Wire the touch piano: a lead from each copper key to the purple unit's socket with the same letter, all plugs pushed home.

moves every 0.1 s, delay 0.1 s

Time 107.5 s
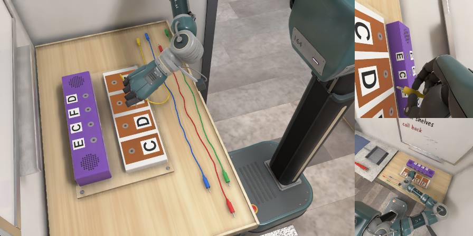C555 R463679399440577522449484416001t518534606i519556608m506544565r490541558l479541553e500621488

R470499548515491515500i501495498e526492536
R471501546514491515500e526495532
R476508539512492513500e521500523
R483517529510495509500
R491521515506497505500
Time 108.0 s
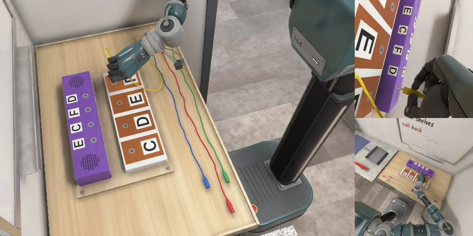C555 R445680425417549527467497406001t518534607i519556609m506544565r490542558l479541553e514619506

R497519504
R501511499
hold
hold
hold
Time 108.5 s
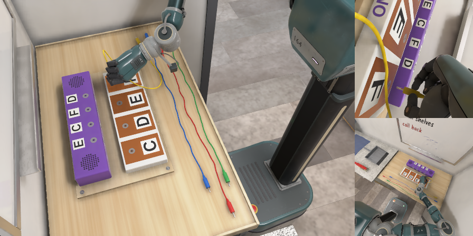C555 R444686427415546527469500405001t518534607i519556609m506544565r490542558l479541553e513621505

hold
R502502500500500497500
R503503500501500495500
R504503500502500494500
R504503499501500494500
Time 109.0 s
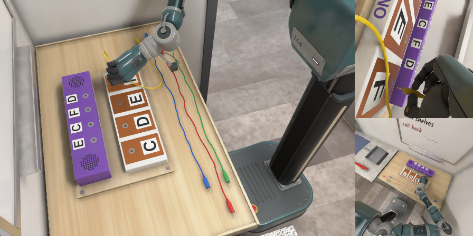C555 R444687428417549528469501405001t518534607i519556609m506544565r490542558l479541553e513621505

R503504500
R501504500
R501504500
R501503499
R502503499
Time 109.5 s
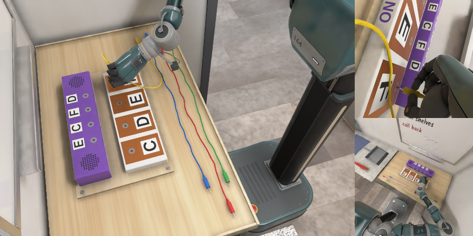C555 R445690428420553528469504405001t518534607i519556609m506544565r490542558l479541553e513621505

R502503499i501495497
Rt500504498i501494496m500500499l500501499
Rt500505498m500500498r499501499
Rt501506497i502493495
Ri501494496r500501499l500500499
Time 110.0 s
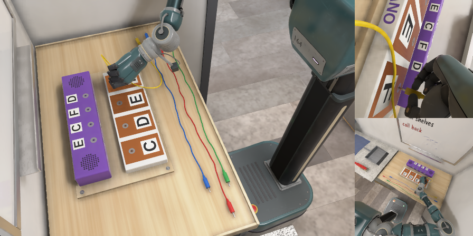C555 R445691428420553528469504405001t517534607i519556608m506545564r490542557l478542552e513621504

Rt501503498i501496497
Rm500500501
Rr500500501l500500501
Rt500503499
R501498500m500500501
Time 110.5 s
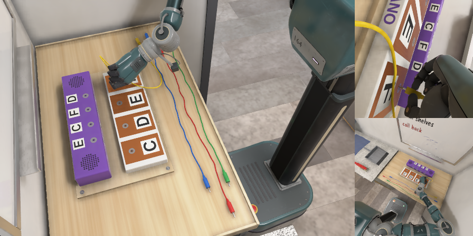C555 R445691428420553528469504405001t517534606i519556608m506544564r490543557l478541552e513621504

R501492500
R501487500
R501489499
hold
hold
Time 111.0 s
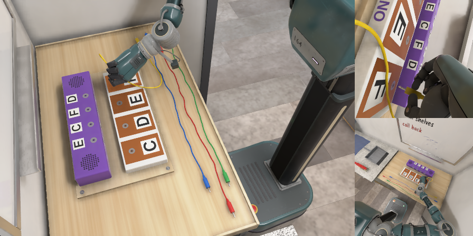C555 R445688428420553528469504405001t517534607i519556608m506544565r490543558l478542552e514620505

hold
hold
hold
hold
hold
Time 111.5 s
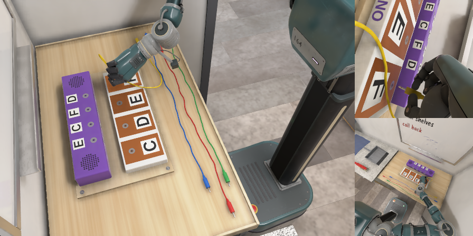C555 R445687428420553528469504405001t517534607i519556608m506544565r490543558l478542552e514620505

R501501500501500503500
R500502500501500506500
R500503499502500509500
R500503499502500510500
R500503500501500509500
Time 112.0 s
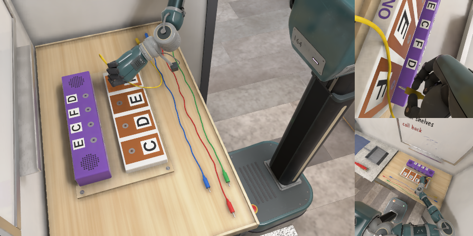C555 R444688428415545529469503405001t517534607i519556608m506544565r490543558l478542552e513623504

R500503500501500507500e497504496
R500503499500500504500
R501504499500500502500
R501504500
R501504500
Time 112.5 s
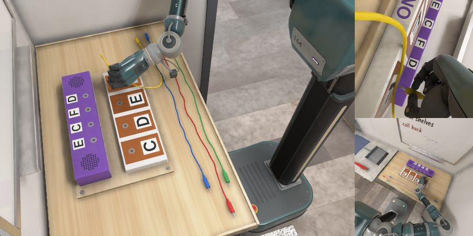C555 R444690428412537529469500405001t517534607i519556608m506544565r490543558l478542552e512625503

R501503499
R502502499
Rt501504498i500496498r500499500
Ri500495498
Rt502505497m500500499r500500499
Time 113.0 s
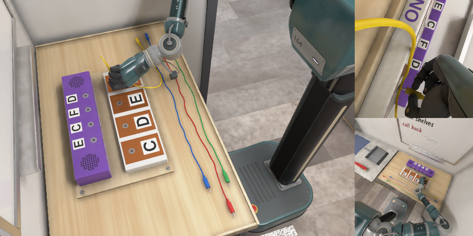C555 R444691428412537529469501405001t517534607i519556608m506544565r490542558l478542552e512625502

Rt502504498i501496498
Rt502506497i501494497
R501500499499500498500t502511495i502489494m500500501r500500501
R501500499499500495500t502516491i503485490m500500501l501500500
R502500499498500494500t503518489i504483488m500500499r500500499
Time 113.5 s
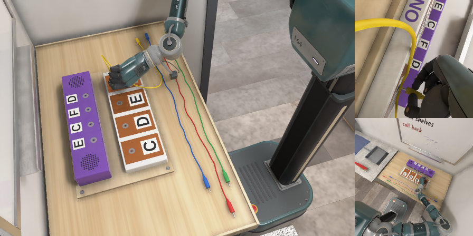C555 R444691428413539529469500405001t517534606i518556609m506544565r490542558l478541552e512624503

R502501500498500495500t504521487i505481485l500500499
R503503500t504523485i505479483r499501498
R503505501500500499500t504525483i506477481m500501499
R504507500
R504507501
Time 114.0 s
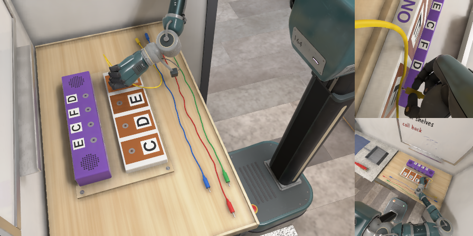C555 R444693428415545528469500405000t518535607i519556609m506545563r490543556l478542551e512624503

R504508501
R503510501
R504512501
R504512501
R505512501
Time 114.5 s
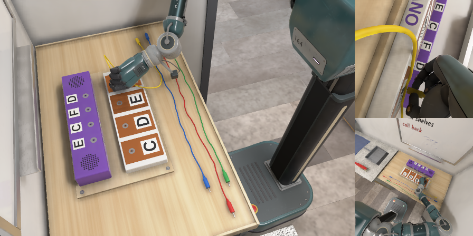C555 R444695428415544528469500405000t516536606i518556609m506545563r489543556l478542551e512625503

R506513502
hold
hold
hold
R503506501t503512493i503486491
R501500500t501500500i500499500
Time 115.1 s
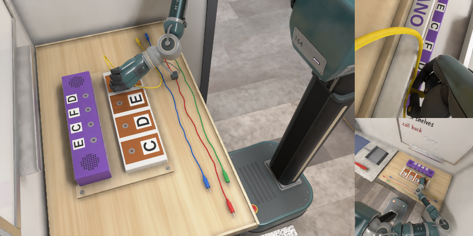C555 R444695428415544528469499405000t515536606i518557609m506545563r489543556l478542551e512626503

R501499500t500499500i500501500
Rt500498500i500502500
R501499500t500498500i500502500
R503497499t500497500i500503500
R510491497t501493502i499509499m500499504r500498503l501498502
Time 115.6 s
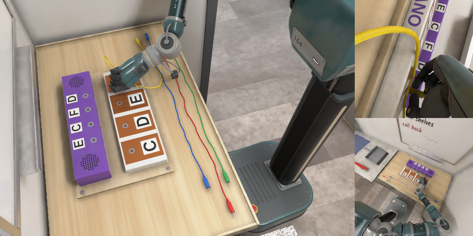C555 R444695428415545528469501405004t515534606i518559609m506545563r489543556l478542551e512625503

R516483494500500500500t501496501i499507499m500498507r501497504l501498503
R521473488498501498500t501498500i499503499m500498507r500498507l501498504e502489504
R525468481494503495500t501500499m500500506l500499505e499486502
R530473471489507489500m500500504r500499503
R534482462484510484500t501500500m500500503r500500502l500501503
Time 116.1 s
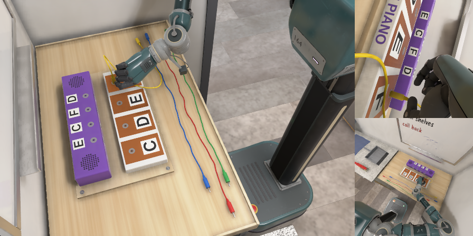C555 R453685424418549528467498406011t516529606i517566608m506543571r490540563l478539556e513621504

R536490457481511481500r500500502l501500502
R537494457480512481500e480506473
R537496458481512481500r500500502e480506472
R536499458481512481500r500500501e482510471
R536501458481512481500e484513470
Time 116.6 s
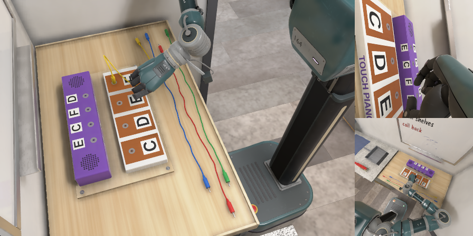C555 R474681400448583519443482420011t517529606i517565608m506543574r490540566l479539559e501624488

R536503459481512481500e487517470
R536505459480511481500e491520470
R535507459480511481500e494523472
R535509459481511481500e497528472
R536511460481512481500e500531473
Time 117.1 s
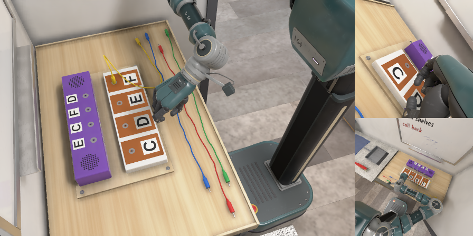C555 R492684379478598496423481440011t517529606i517565608m506543574r490540566l479539559e497633475

R536513460480512481500e504534474
R535515461481511482500e508536477
R531516465483510484500e511535480
R528515471485508486500
R521513477488507489500
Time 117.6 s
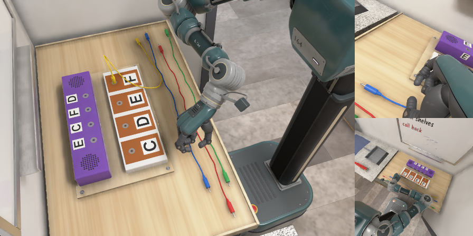C555 R513692356509592462407494464011t517529606i517565608m506543574r490540566l479539559e501654459

R516510483492505492500
R509506491496503496500
hold
hold
R501500500
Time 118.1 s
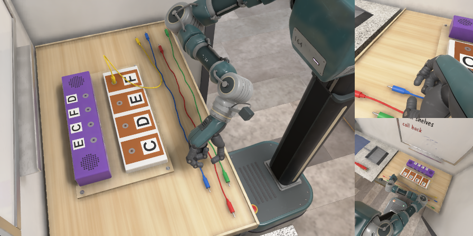C555 R518695350515587452404500471011t517529606i517565608m506543574r490540566l479539559e504660457

R501501498
R500506493500499500500
R499511487501499500500
R499515483501499501500e500503485
R499516482501499501500
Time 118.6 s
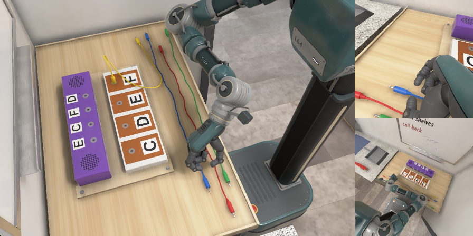C555 R518698347515587453405500470011t517529606i517565608m506543574r490540566l479539559e505661453

R500516486501499501500
R501514492t500503500i500497499
R502510497t500505500i501494499
R502506499
Ri500495500
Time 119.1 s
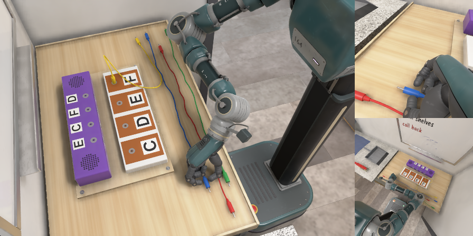C555 R517705342515588454405500469007t517531606i518563608m506543574r490540566l479539559e506663449

R501501499i500495500
Rt500502500
Rt500501500i500501500
Rt501502499i501497499
R501499500t501505497i501494497m500500497r500500497l500501498
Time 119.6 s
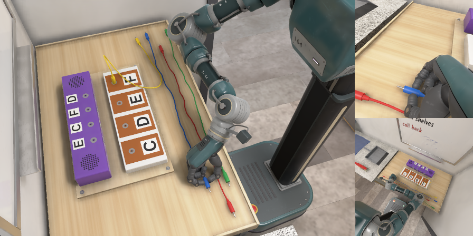C555 R517706342515588454405500469002t517534607i518558608m506543574r490540566l479539559e506664449

R501491500t501507496i502491496l501500497
R501482501501499501500i501493496m500500497r500500497l501500497
R498476503504497504500i501492496m500500497r500500497l501501497e489484496
R495474504506496507500t501507497m500500497r500500497l501500498e486478494
R494476505508495508500m500500497r500500497l500500498
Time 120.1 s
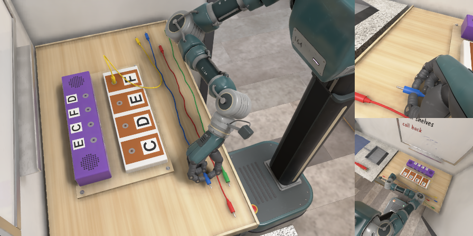C555 R516698343513590458406497466000t518535606i519556608m507543569r490540561l479540555e502658448

R495480506508494508500t500505498i501495498m500500497r500501497l500500498
R496485505507495507500t500503499i501497499m500500497l500500498
R497489503505497506500i501497498m500501498l500501498
R499494501503498503500r500501499l500501499
Ri500496498r500502499
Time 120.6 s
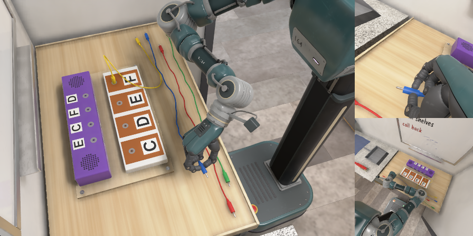C555 R513690346505595469409491459000t518535606i519556608m507544565r490541558l479540553e499652446

Rl500501500
Rt500504498
R500500501501500501500t500505498i501495498m500500499
R495497506503498504500l500500499
R488494513506496508500i501495497m500501499r499500499
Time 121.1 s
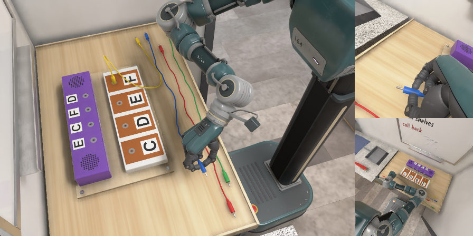C555 R513690346504595470410490457001t517535606i519556608m507544564r490543557l478541552e498650447

R479492521510493512500e490476515
R473490527513491515500i501494497r500501499e489470520
R469489530515490517500m500500499l500501500e490468524
R468490532516489517500t501506497e494470526
R468491533516489518500e497472527
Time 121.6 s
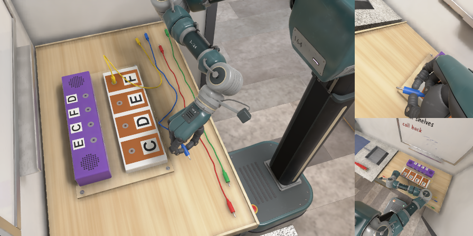C555 R500686358485598487420480443001t517534606i519556608m507545563r490543556l478541551e494639455

R468492533516489518500e499473528
R468493533516490518500
R467494533516490518500i501494496
R467495533516489519500
R467495534516489519500i501493496e508481531
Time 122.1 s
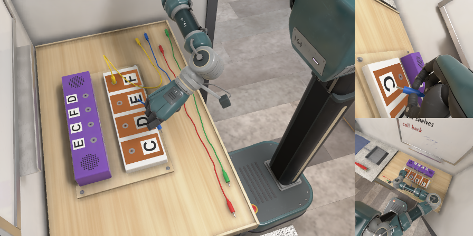C555 R478681379451587511443478421001t517535606i519556608m507545563r490543556l478542551e494624473

R467496534516489518500t501507497
R467496534516489518500
R467498534516489518500
R468500534515490518500t501508496e515493528
R472507530513491516500i502492495e513497522
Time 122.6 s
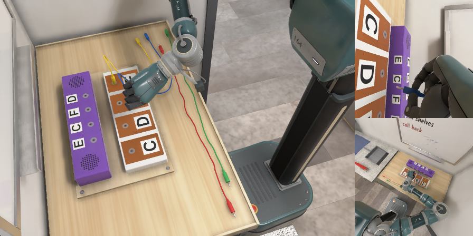C555 R461679396425564519465487407001t518535606i519556608m507545563r490543556l478542551e499619486

R478515523511492512500
R488521513506496507500
R496520504t500507497i501493496
R501513499500500500500t500506498i500494497
Rt500504499i500496498
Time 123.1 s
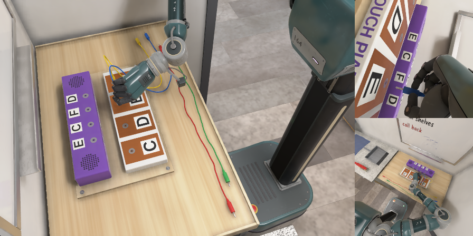C555 R450686406413546519477496403001t518535606i519556608m507545563r490543556l478542551e503622491

Rt500504498m500500501r500499501l501499501
Rm500500502
hold
hold
Ri501495497
